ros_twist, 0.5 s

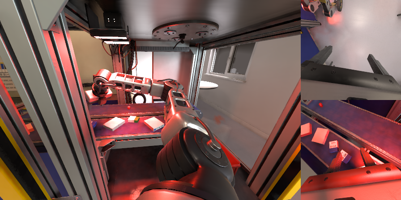R 523 -455 1016, 61 -20 -76, -31 -95 0, 56. L 305 460 1109, 0 0 -100, 0 100 0, 110. Base. Head -70 21. Camera 72 -87 1242, 32 -88 -36, -94 -34 0

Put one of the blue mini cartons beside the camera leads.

right_twist: {linear: {x: 0.116, y: 0.056, z: -0.026}, angular: {x: 0.03, y: 0.44, z: -0.08}}
right_gripper: {position: 0.056}
left_twist: {linear: {x: 0.000, y: 0.000, z: 0.000}, angular: {x: 0.00, y: 0.00, z: 0.00}}
left_gripper: {position: 0.110}
cmd_vel: {linear: {x: 0.000, y: 0.000}, angular: {z: 0.000}}
head: {pan: 0.00, tilt: 0.00}
